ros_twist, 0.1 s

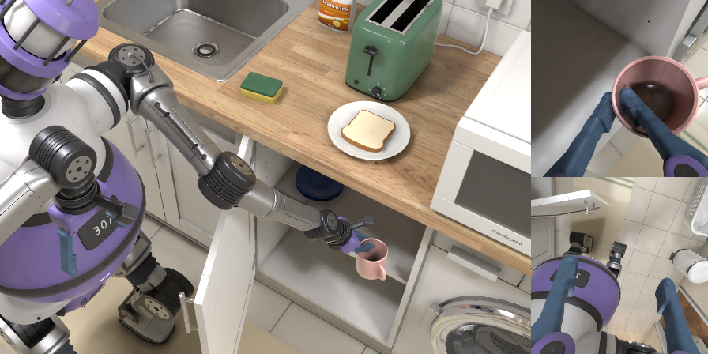R 330 -127 1143, 0 0 -100, 0 -100 0, 100. L 585 473 626, 40 55 -73, 81 -58 0, 4. Camera 885 -450 1985, -36 54 -76, 83 56 0

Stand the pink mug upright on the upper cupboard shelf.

right_twist: {linear: {x: 0.000, y: 0.000, z: 0.000}, angular: {x: 0.00, y: 0.00, z: 0.00}}
right_gripper: {position: 0.100}
left_twist: {linear: {x: -0.139, y: 0.065, z: -0.010}, angular: {x: 0.03, y: 0.14, z: 0.64}}
left_gripper: {position: 0.000}
